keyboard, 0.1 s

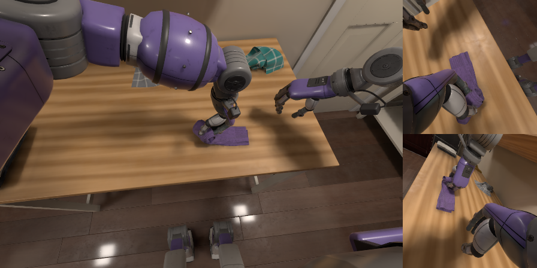R 267 424 293, 0 100 -1, -89 0 45, 29, tips 15 25 124, 21 69 125, 4 69 125, -12 70 121. L 14 453 236, -64 74 -20, -71 -67 -22, 10, tips 15 -32 125, 21 -57 125, 4 -56 125, -12 -51 122. Base. Head -6 63. Camera 1301, 0 89 45, 100 0 0

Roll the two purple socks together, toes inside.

L> d1 f2 e1 j1 x3
